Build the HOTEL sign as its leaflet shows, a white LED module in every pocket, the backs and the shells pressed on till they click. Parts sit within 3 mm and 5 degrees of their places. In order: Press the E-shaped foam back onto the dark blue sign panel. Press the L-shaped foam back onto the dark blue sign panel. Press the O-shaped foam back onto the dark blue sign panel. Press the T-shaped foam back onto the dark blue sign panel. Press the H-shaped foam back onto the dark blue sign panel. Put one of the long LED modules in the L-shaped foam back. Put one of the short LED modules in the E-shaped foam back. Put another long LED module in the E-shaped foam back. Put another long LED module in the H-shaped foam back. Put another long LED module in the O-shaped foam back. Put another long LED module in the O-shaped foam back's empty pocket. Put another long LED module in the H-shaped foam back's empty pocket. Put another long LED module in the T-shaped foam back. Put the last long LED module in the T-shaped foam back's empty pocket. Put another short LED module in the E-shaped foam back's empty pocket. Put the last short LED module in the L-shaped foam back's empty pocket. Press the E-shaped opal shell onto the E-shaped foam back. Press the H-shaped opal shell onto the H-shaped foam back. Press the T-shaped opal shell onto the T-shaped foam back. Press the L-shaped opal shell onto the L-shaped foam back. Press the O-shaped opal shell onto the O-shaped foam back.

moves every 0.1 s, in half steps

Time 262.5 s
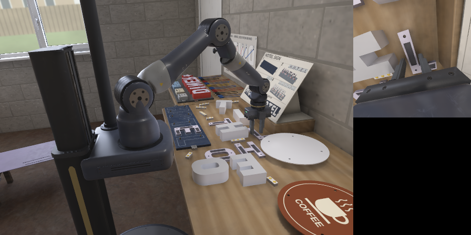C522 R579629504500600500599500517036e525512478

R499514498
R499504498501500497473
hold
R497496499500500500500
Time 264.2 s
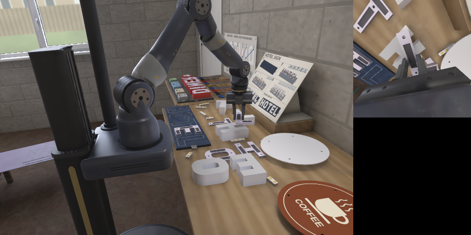C522 R554609504501600500595499468025e508489475

R388508498498562501500
R388516498498562501500
R390518497500564500500
R392520496503564501500
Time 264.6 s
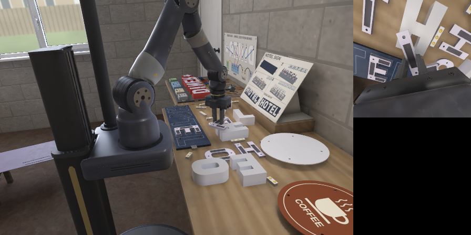C522 R530613503501600499569499428025e498482477

R391522499503562501500
R395524499501560502500
R395528499500560500500
R406530498500554500500
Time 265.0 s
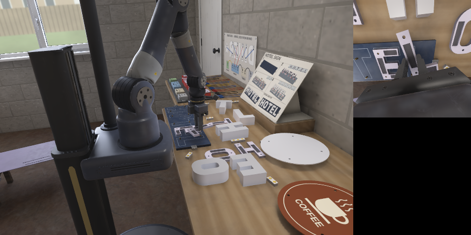C522 R508619503501600499532499405025e490481483

R423530496501544502500
R451524497501530502500
R471518497500516500500
R487512498500506500500
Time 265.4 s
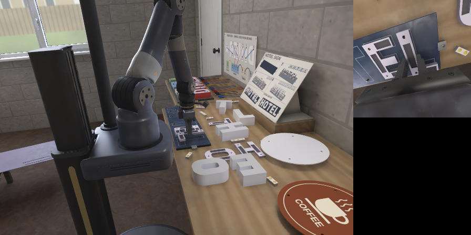C522 R498624503500600499513499401025e488483489

R496508497
hold
R500500500
R500500500
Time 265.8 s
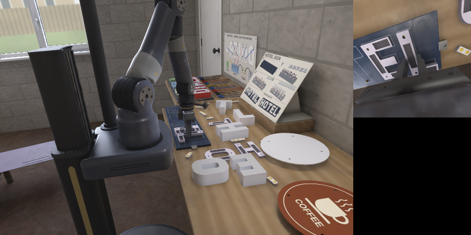C522 R498625503500600499513499401025e488484490

hold
hold
R499504498
R497510499501500502500
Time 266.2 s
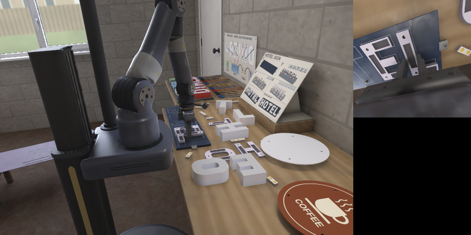C522 R498626503500600499513499401025e488485491

R497512499
R499514498
R500516496
R499516498
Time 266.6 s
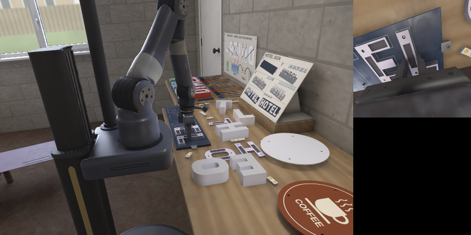C522 R498629503499600500513500401025e490488493

R499512498
R499514498
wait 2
R499506498
R499498498
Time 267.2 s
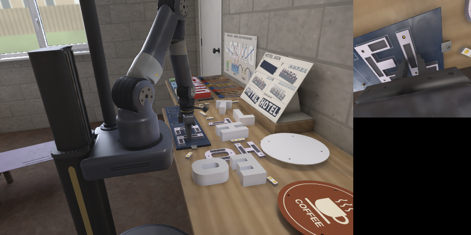C522 R498629503499600500513500401025e490488493

R499496498
hold
hold
R499498498
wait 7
R499498498500500500510
R499498498500500500509
